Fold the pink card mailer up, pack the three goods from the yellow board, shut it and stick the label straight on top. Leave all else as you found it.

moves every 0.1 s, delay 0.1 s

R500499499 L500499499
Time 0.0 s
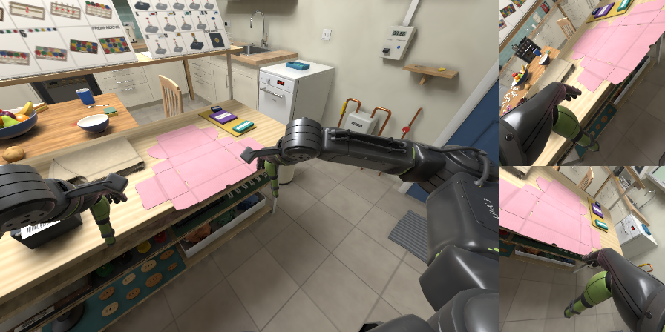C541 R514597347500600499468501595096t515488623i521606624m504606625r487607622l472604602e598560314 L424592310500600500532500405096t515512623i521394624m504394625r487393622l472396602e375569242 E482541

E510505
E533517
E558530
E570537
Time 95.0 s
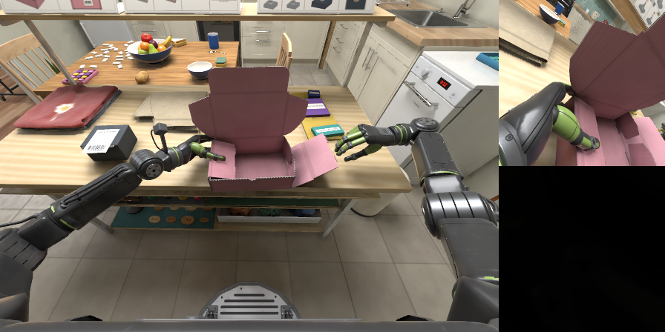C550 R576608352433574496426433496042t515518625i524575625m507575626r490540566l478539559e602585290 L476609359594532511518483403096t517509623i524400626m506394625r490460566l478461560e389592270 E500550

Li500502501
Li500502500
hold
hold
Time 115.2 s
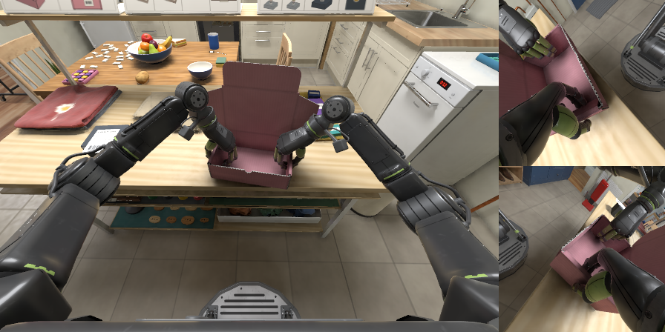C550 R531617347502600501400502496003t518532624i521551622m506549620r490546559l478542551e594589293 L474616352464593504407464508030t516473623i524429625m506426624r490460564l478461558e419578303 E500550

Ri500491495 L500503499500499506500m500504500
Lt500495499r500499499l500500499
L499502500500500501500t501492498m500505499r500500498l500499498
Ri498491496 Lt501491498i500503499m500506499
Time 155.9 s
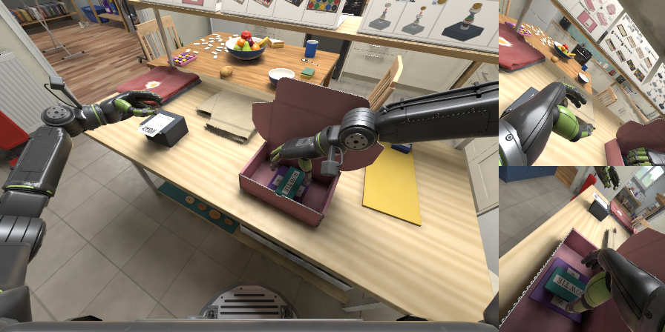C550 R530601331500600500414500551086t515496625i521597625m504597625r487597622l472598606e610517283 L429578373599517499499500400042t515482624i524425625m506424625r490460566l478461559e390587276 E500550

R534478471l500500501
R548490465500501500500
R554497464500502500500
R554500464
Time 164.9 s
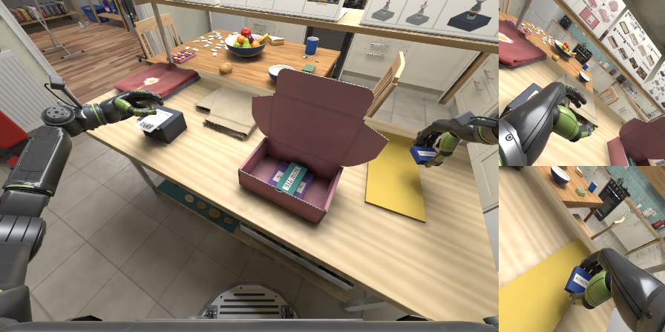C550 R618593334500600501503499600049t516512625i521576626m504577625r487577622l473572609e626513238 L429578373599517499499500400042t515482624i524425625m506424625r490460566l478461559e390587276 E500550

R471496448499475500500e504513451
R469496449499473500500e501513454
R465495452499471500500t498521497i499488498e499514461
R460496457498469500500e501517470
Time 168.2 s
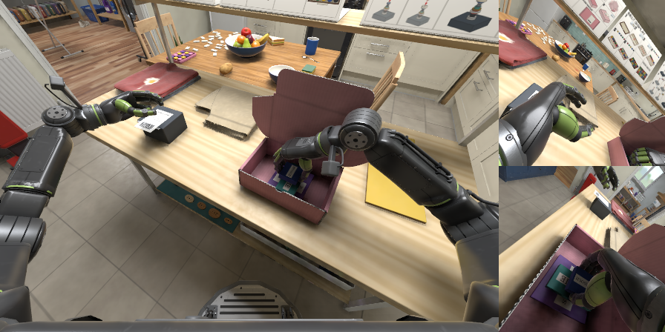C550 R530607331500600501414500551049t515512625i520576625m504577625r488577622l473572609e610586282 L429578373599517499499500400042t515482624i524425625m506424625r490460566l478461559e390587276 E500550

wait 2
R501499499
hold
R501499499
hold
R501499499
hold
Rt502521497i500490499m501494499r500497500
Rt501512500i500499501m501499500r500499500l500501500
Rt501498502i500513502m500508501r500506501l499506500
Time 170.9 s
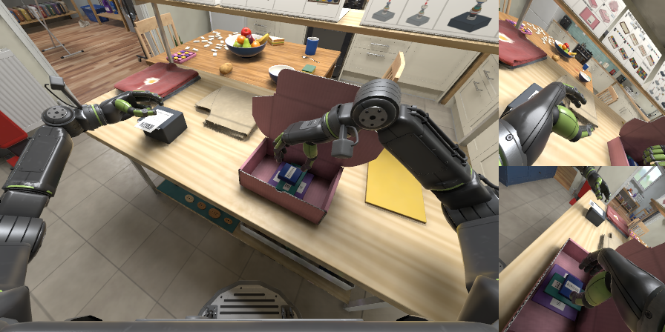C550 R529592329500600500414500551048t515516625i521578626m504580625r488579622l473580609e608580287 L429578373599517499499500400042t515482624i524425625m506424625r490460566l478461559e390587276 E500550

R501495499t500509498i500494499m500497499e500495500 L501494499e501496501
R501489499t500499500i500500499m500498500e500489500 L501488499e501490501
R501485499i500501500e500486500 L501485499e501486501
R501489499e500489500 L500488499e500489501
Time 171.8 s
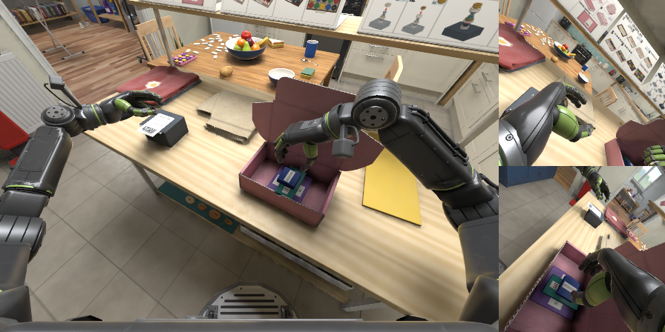C550 R529592329500600500414500551046t515516624i521578625m504578625r488578622l473581609e609579287 L429578373599517499499500400042t515482624i524425625m506424625r490460566l478461559e390587276 E500550

B498504490
R500498499 B496509477
B494514463
B492519450
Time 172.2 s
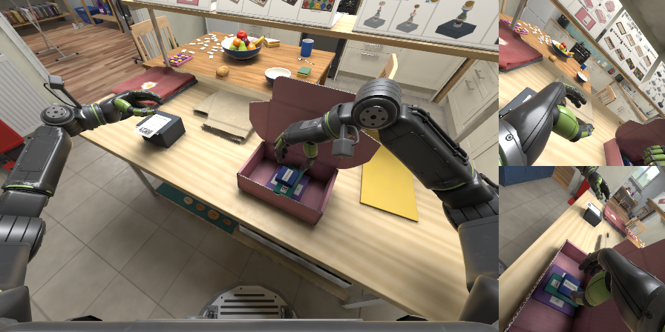C550 R529592329500600500414500551046t515516624i521578625m504578625r488578622l473581609e608579284 L429578373599517499499500400042t515482624i524425625m506424625r490460566l478461559e389587277 E500550

R499499499 B491523440
L500499499 B490527432
B490528428
B489528427
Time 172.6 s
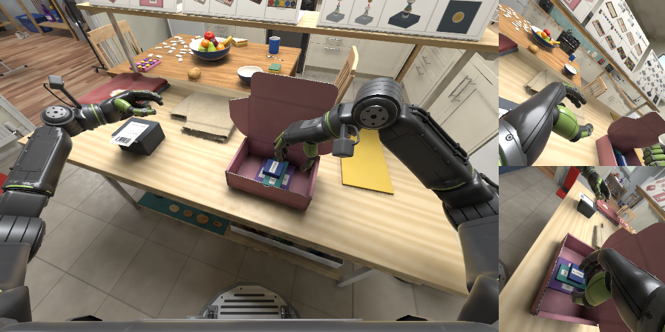C550 R529592329500600501414500551046t515516624i521578625m504578625r488578622l473581609e609579283 L429578373599517499499500400042t515482624i524425625m506424625r490460566l478461559e390587278 E500550

B489527428
B490525434
B492522442
B493519452
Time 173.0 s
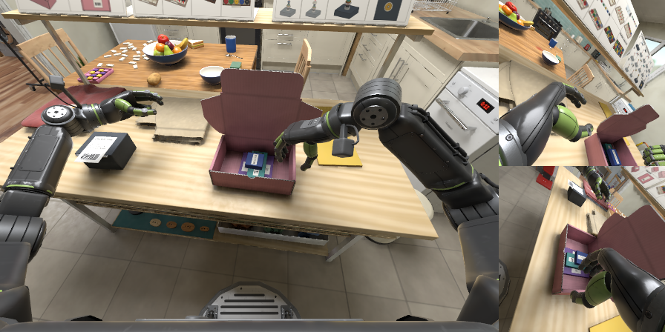C550 R529592329500600501414500551046t515516624i521578625m504578625r488578622l473581609e609579285 L429578373599517499499500400042t515482624i524425625m506424625r490460566l478461559e390587278 E500550

B495513466
B497508480
hold
hold
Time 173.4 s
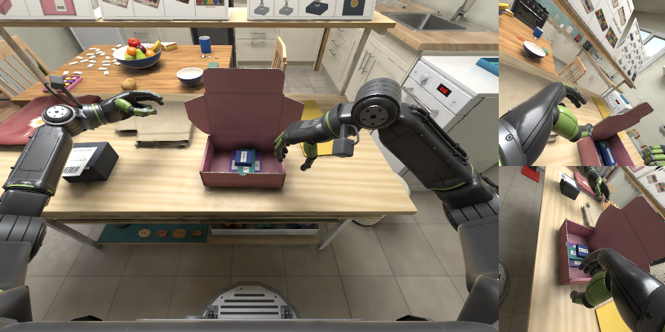C550 R529592329500600501414500551046t515516624i521578625m504578625r488578622l473581609e609579287 L429578373599517499499500400042t515482624i524425625m506424625r490460566l478461559e391587276 E500550

hold
hold
hold
R480501501500512502500 L506521500
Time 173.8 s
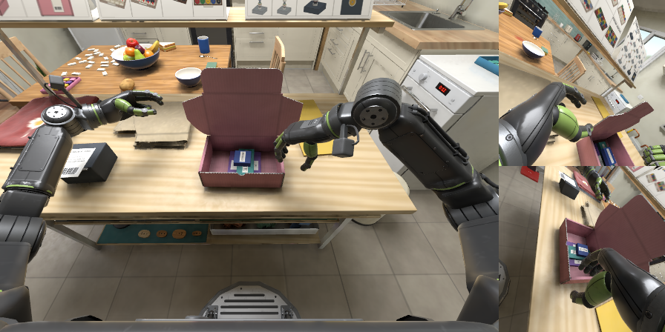C550 R529592329500600500414500551046t515516624i521578625m504578625r488578622l473581609e608579287 L429578373599517499499500400042t515482624i524425625m506424625r490460566l478461559e390587276 E500550

R460503503500523503500 L512539502
R450504503499527504500 L509532502499500500500
R449504503500528504500
R451504502500527504500 L501499498
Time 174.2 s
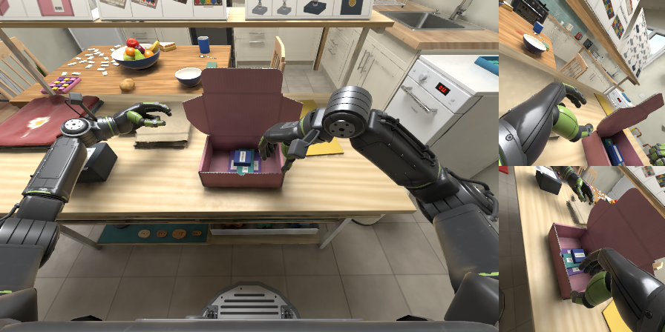C550 R512593330496600500435497576046t515516624i521578625m504578625r488578622l473581609e592583297 L432590374599517499499500400042t515482624i524425625m506424625r490460566l478461559e394591276 E500550

R453503502500526504500
R457503502500525504500
R464502502500521503500e454498513
R479501501500513502500e474495508
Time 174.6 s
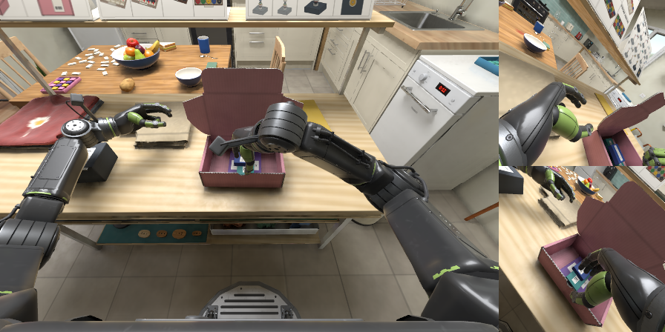C550 R492595332491600502468495595046t515516625i521578625m504578625r488578622l473581609e570584305 L432590374599517499499500400042t515482624i524425625m506424625r490460566l478461559e394591276 E500550

hold
hold
hold
hold
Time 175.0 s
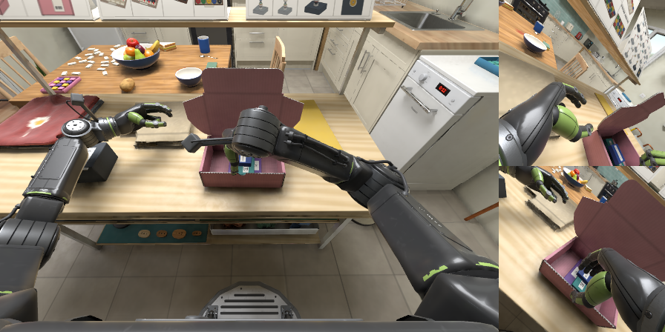C550 R489596332490599503476495597046t515516625i521578625m504578625r488578622l473581609e569583306 L433589374599517499499500400042t515482624i524425625m506424625r490460566l478461559e394592276 E500550

R500499499
R500503498t500510500i500490500m500490500r500490500l500493501e501497501 L505499506
R500509498t500511498i500495499m500497499r500494500l500494501e506495501 L513498518
R501513498t500504500i500497500m500496500l500495500e507497500 L519498527
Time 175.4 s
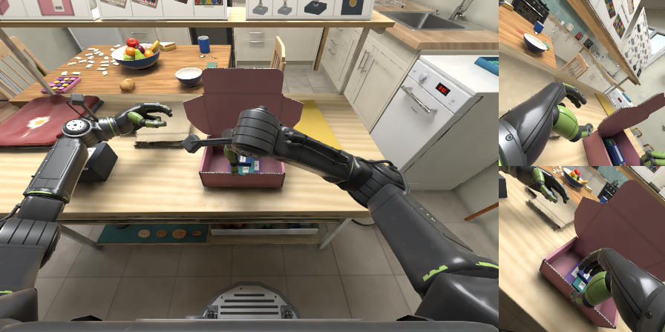C550 R489597332490599503475495597037t515521625i521572625m504573625r488573622l472577609e570582306 L434589376599517499499500400042t515482624i524425625m506425625r490460566l478461559e397591280 E500550

R502514498t500503500i500496500m500496500r500496500l500496500 L521498530
R501514497i500497501m500496501r500496500l500496500 L524498521
R500514497t500501500i500499500m500499500l500496500 L528497505
R500513498t501517496i500491498m500495499l500498500 L532497493
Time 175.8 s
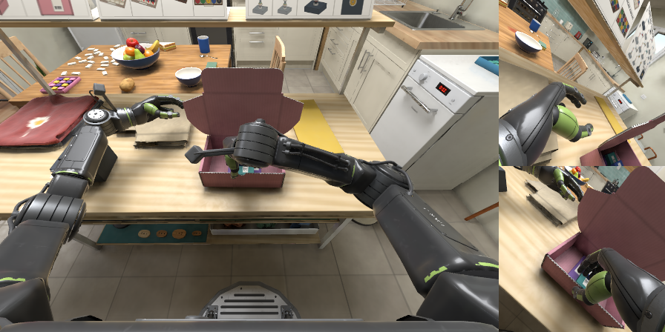C550 R488603331490599503475495597028t515525624i521569626m504569626r488568622l472571609e571584304 L443589387599517499499500400042t515482624i524425625m506424625r490460566l478461559e404589287 E500550

R501513498t500499500i500498500m500499500 L533496489
R501510499t501508498i500494499m500496499 L526496492
Rt499493502i500503501m500501500 L513498496
hold
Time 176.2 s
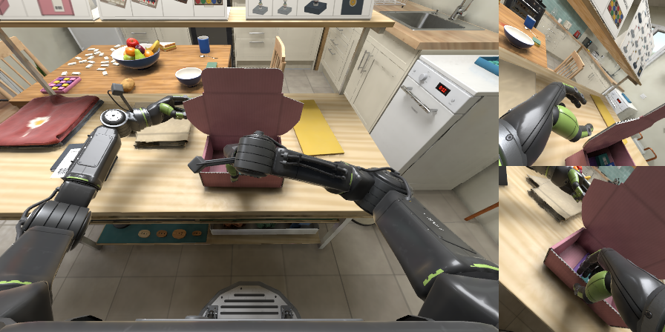C550 R488609331490599503475495597017t516532623i521564625m504566625r488568622l472570609e572587303 L455588384599517499499500400042t515482624i524425625m506424625r490460566l478461559e404593285 E500550

hold
R501499499
Rt500506500i500495500m500496500r500495500l500495500
Rt500506500
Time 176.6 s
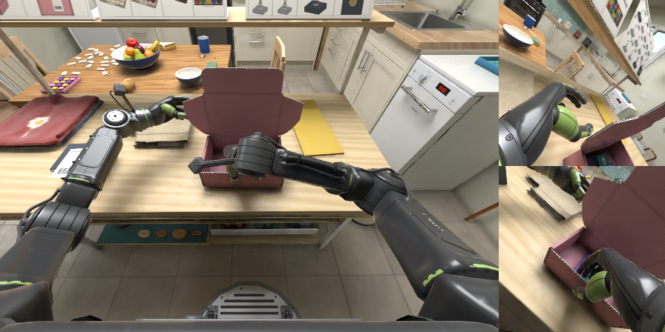C550 R488609331490599503475495597025t515527625i521567626m504567625r488568622l472570609e572587303 L455588384599517499499500400042t515482624i524425625m506424625r490460566l478461559e404593285 E500550

Rt500506500i500494500m500496500r500495500l500494500
Rt500505500i500494500m500496500r500495500l500494500
Rt500505500i500494500m500496500r500495500l500494500
Rt500505500i500494500m500496501r500495500l500494500
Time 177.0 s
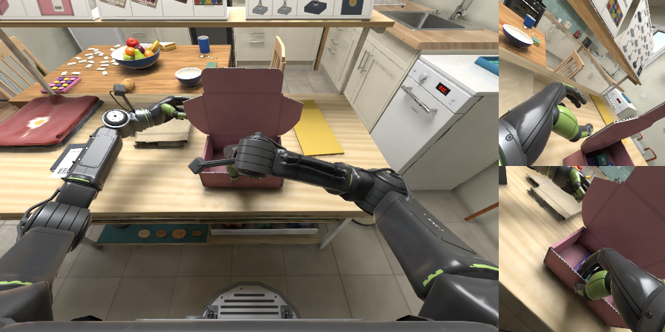C550 R488609331490599503475495597010t515535625i521559626m504561625r488560622l472562609e572587303 L455588384599517499499500400042t515482624i524425625m506424625r490460566l478461559e404593285 E500550

Rt500505500i500494500m500496501r500495500l500494500
Rt500505500i500498500m500495500r500495500l500494500
Rt500500499i500499499m500494499r500494500
Rt500500499m500494499
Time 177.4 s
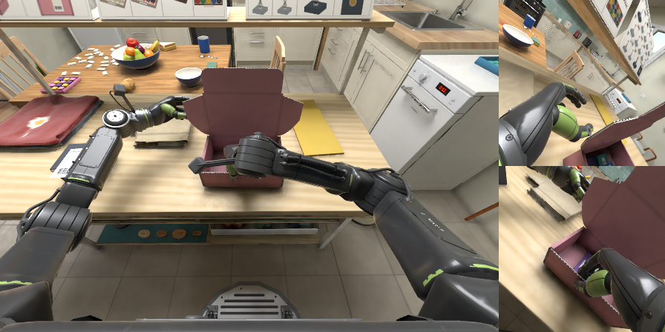C550 R488609331490599503475495597002t515538625i521556627m504556626r488554622l472554610e572587303 L455588384599517499499500400042t515482624i524425625m506424625r490460566l478461559e404593285 E500550

Rt501511497i499491498m500499499r500495500l501497500
Rt503527489i498483494m500496497
Rt505539479i498476489m500493495
Rt505540476i498474486m501492495
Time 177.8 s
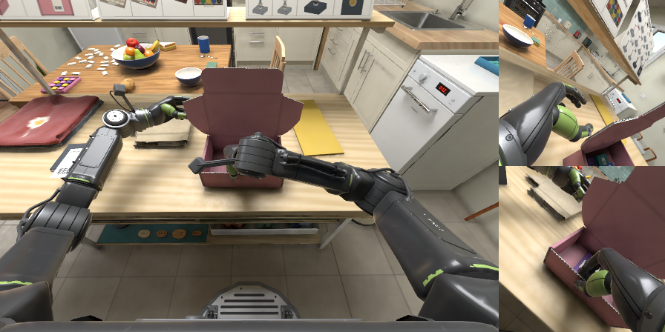C550 R488609331490599503475495597000t515541624i520555627m504552624r488549622l473551610e572587303 L455588384599517499499500400042t515482624i524425625m506424625r490460566l478461559e404593285 E500550

Rt505539477r500499499
Rr501495497
Rt504538478r501494497
hold
hold
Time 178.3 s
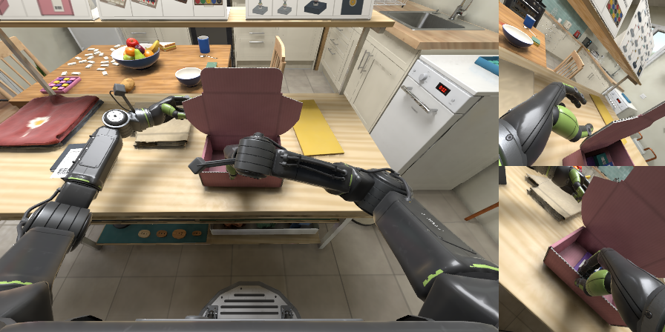C550 R488609331490599503475495597000t517542624i522555626m505552624r487548621l473551610e572587303 L455588384599517499499500400042t515482624i524425625m506424625r490460566l478461559e404593285 E500550

R501502499
R501506499 L501499496e496498498
R501506499t503538478i497473487m499492496r501497498 L500499482
L500500468
R501506499 L503501466
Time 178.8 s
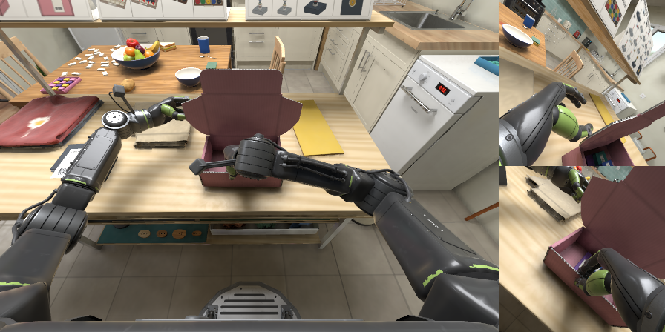C550 R488609331489599504475494597000t517542624i521555626m504552623r488548621l473551610e572587303 L454589379598517499499500400041t515481624i524425625m506424625r490460566l478461559e399594279 E500550

L508501472
L513502477
L517502481t499504501
L521501486t499506501
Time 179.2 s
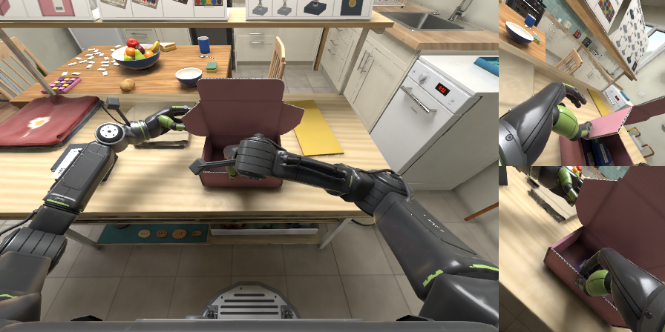C550 R488609332489599503475494597000t516542624i521555626m504552623r488548621l473551610e573587303 L458590368598517499499500400037t515477623i524425625m506424625r490460566l478461559e394597271 E500550

L525499491t499508501
L527498497t500509501
Rt502537478i498472485r501496498 L526495504t500507501
L523495508t501504501m500501500
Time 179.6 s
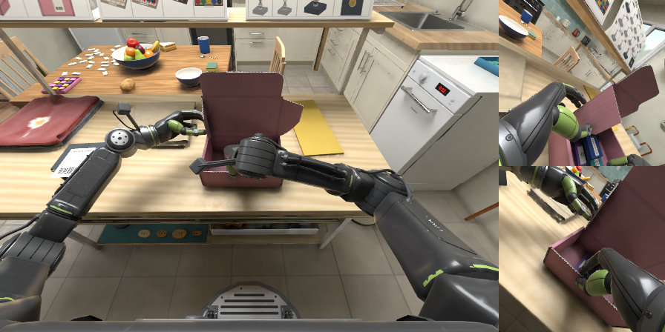C550 R488609332489599504475494597000t516543624i521555627m504552623r488548621l473551610e573587303 L467590366598517499499499400044t514483624i524425625m506424625r490460566l478461559e396598273 E500550

L518496510e508497513
L511498507t502500500e504497508
Lt502498500
L502499499t502497499
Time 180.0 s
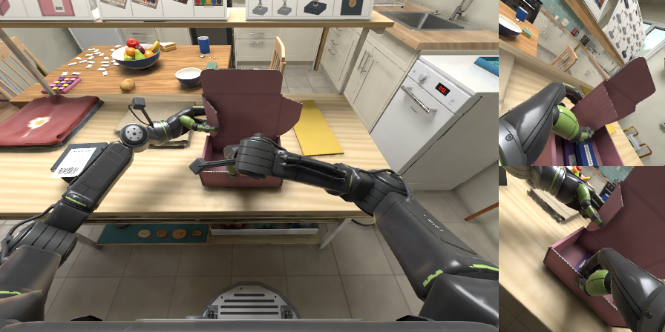C550 R488609332489599504475494597000t516543624i521555626m504552623r488548621l473551610e572587303 L473589369599517499499499400046t514486625i524425625m506425625r490460566l478461559e398597276 E500550

Lt501496499
Lt501499499i500502500m500502500
L502499500i500505500m500505500
L503499501t500500501
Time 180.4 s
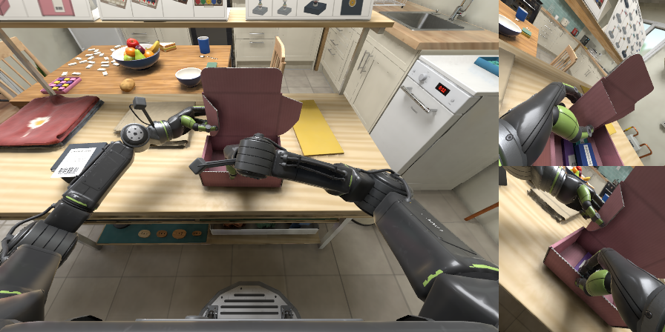C550 R488609332489599504475494597000t516543624i521555626m504552623r488548621l473551610e572587303 L473589369598517499499500400043t515484624i524426625m506426625r490460566l478461559e398597276 E500550

L504499501i500505500m500505500
L505499501i500505500m500505500
Rt501537479 L505500501t500499500i500505500m500505500
L504500500i500505500m500505500
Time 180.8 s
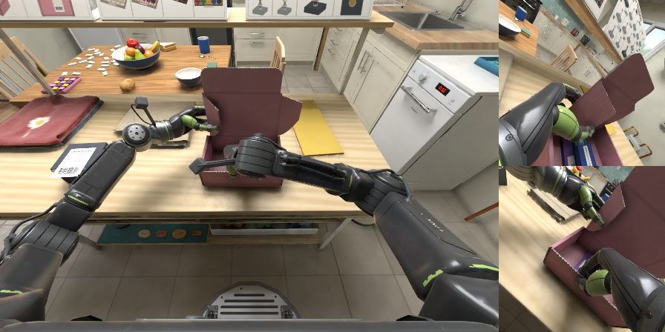C550 R488609332489599504475494597000t516543624i521555626m504552623r488548621l473551610e572587303 L474589370598517499499500400037t515485625i524433625m506433625r490460566l478461559e399597277 E500550

L505500500i499500500m500505500
L506500500t501486498i499504499m500504498r500499500
L506500500t502469493i498512496m500510495r500499498l501500498
Lt504458485i498519493m499516491r500500497
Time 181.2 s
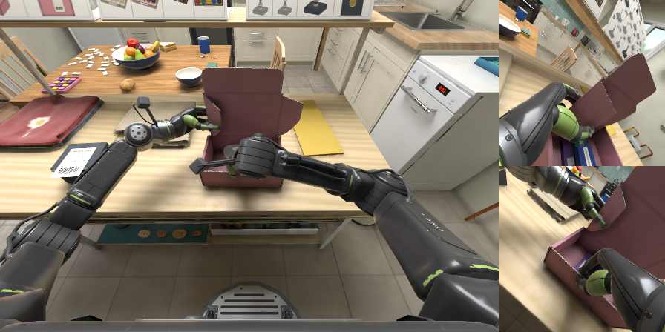C550 R488609332489599504475494597000t516542624i521555626m504552623r488548621l473551610e573587303 L475589370598517499499500400029t515480624i523436625m506436625r491460565l478461559e400597278 E500550

Lt503467487i498518493m499518491r500500497l501500497
Lt502479491i498518493m499518492r499500497
Ll500500498
Lt502477490i496518493m500518492r500500497l500500498
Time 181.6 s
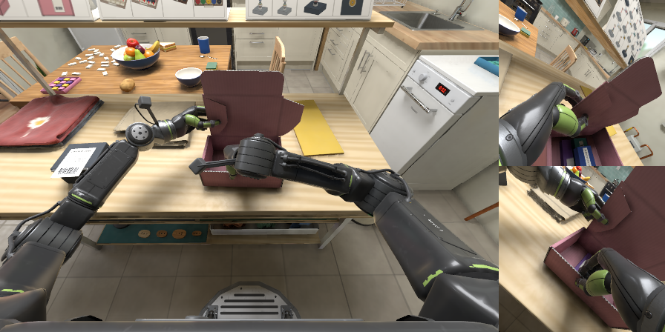C550 R488609332489599503475494597000t516542624i521555626m504552623r488548621l473551610e572587303 L476589370598517499499500400002t516462621i525445623m504444622r490460561l479461556e400597278 E500550

Lt503475488m502518491r500499497l500499498
Ll500499498
hold
Rt499525488i499481492m501495498r500498499 Lt502482493i494511495m500511494
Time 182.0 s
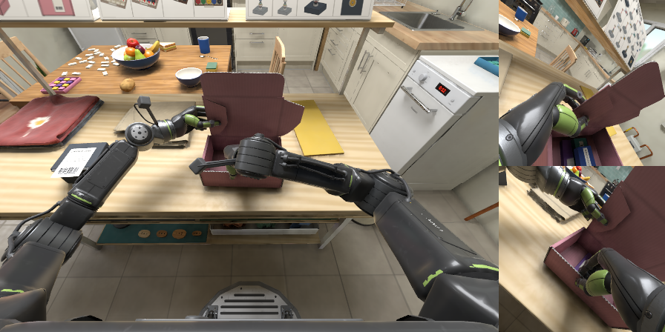C550 R488609332489599504475494597000t516542624i521555626m504552624r488548621l473551610e573587303 L475589370599517499499500400002t516464622i528448623m505446623r490459558l478460553e400597278 E500550

Rt500506498i500495499m500499500r500499500 Lt500495499i498502499m499503499
Rt500498500i500501500m500501500r500502500l500502500 Lt500501500i500498500m499498500r500500501l500500501
Rt500497500i500503500m500503500r500504500l500504500 Lt500503500i501497500m499497500
R501504499500500499500t499493500i500509500m500507500r500509500l500508500 Lt500507500i502491500m500492500
Rt499480499i500518498m500515500r500518501l499520500 Lt500518502i501481501m500481501r500501503l500500502
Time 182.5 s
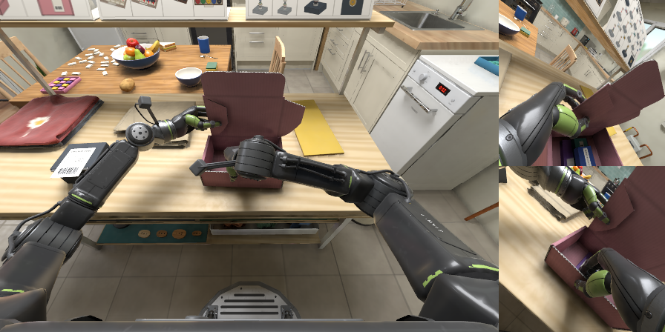C550 R488611331490599503475495597004t516538624i521560627m504555624r488552621l473555609e573588302 L476589370599517499499499400012t515469622i528443624m504441624r490459559l478460554e400597277 E500550

Rt499478499i500518498m500519501r500520501l500521500 Lt500519502i498478501m502480501r500502503
Rt500485500i500510499r500514500 Lt500517501i496486501m502489501r500502503
Rt500495500m500508501r500510500l501508499 Lt500511500i496496501r500500502l500500502
Li497502501r500500502
